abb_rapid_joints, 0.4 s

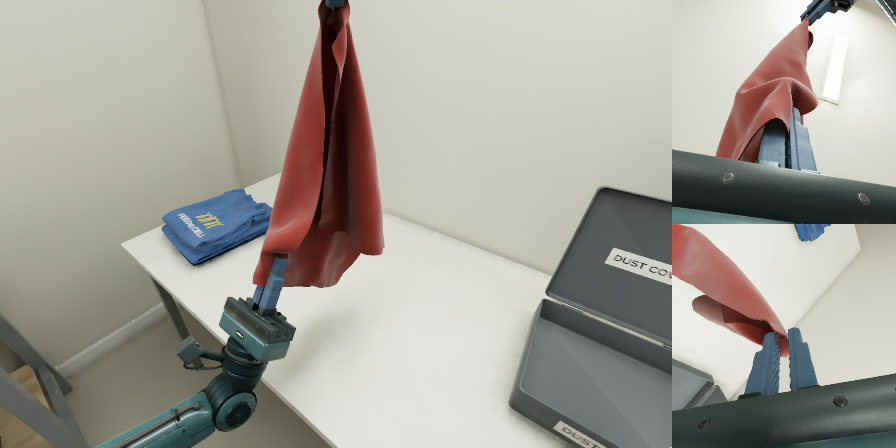R joints 136 14 -94 56 -78 98 118, 547 -101 1479, 52 0 -85, 83 24 51, 10. L joints 35 27 -74 95 57 61 -13, 456 2 1150, 48 -43 77, -78 -62 14, 2. Torso joints 504. Base. Head -11 34. Camera 116 -18 1450, 81 -16 -57, -20 -98 0
T_ROB_R: MoveAbsJ [136.1,14.3,-94.0,56.0,-77.8,97.5,118.2], vmax, fine, tool0;
T_ROB_R: g_MoveTo 10.3;
T_ROB_L: MoveAbsJ [34.8,26.7,-74.1,94.6,57.1,61.3,-13.0], vmax, fine, tool0;
T_ROB_L: g_MoveTo 2.0;
Set_torso [503.7];
Set_base [0.0,0.0,0.0];
Set_head [-11.5,34.5];

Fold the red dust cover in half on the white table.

T_ROB_R: MoveAbsJ [133.3,17.8,-93.4,55.2,-78.4,96.7,100.5], vmax, fine, tool0;
T_ROB_R: g_MoveTo 5.9;
T_ROB_L: MoveAbsJ [37.9,33.4,-75.8,103.1,62.1,52.2,-1.1], vmax, fine, tool0;
T_ROB_L: g_MoveTo 0.0;
Set_base [0.1,0.2,0.0];
Set_head [-11.6,34.6];
